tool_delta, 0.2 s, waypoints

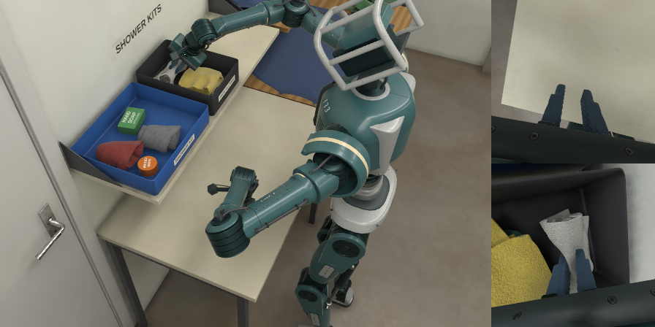R -241 1062 1336, -52 82 23, -75 -57 34, 10. L -42 1326 922, -12 99 5, 34 0 94, 24. Base. Camera 2255, -1 76 65, 100 1 0

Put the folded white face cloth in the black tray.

R500494504509501499499 L500500500500500500499 B500500500
